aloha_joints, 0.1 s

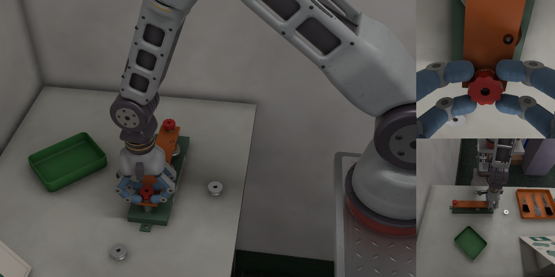R joints 7 45 116 0 20 165, 714 -56 67, 0 0 -100, -99 -14 0, 18, tips 19 -17 131, 18 17 131, -18 17 130, -18 -17 131. Torso joints 506. Base. Camera 441 735 972, 13 -73 -67, -99 -16 -2
[0.115, 0.781, 2.022, 0.002, 0.343, 2.884, 0.15, 0.019, -0.017, 0.131, 0.018, 0.017, 0.131, -0.018, 0.017, 0.130, -0.018, -0.017, 0.131, 0.506, 0.000, 0.000, 0.000]

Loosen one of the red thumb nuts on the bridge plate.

[0.115, 0.781, 2.022, 0.001, 0.343, 2.858, 0.08, 0.019, -0.013, 0.131, 0.018, 0.012, 0.131, -0.018, 0.012, 0.130, -0.018, -0.012, 0.131, 0.506, 0.000, 0.000, 0.000]
